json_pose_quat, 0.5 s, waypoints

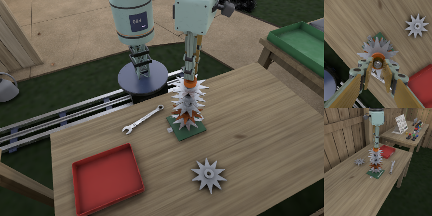R 950 -63 327, 0 0 -100, 69 -72 0, 27. Camera 1362 -327 741, -58 21 -79, 39 92 -4
{"arm": {"position": [0.950, -0.063, 0.327], "rotation": [0.000, -0.927, -0.375, 0.001], "gripper": 0.027}}

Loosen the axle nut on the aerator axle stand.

{"arm": {"position": [0.950, -0.063, 0.326], "gripper": 0.013}}
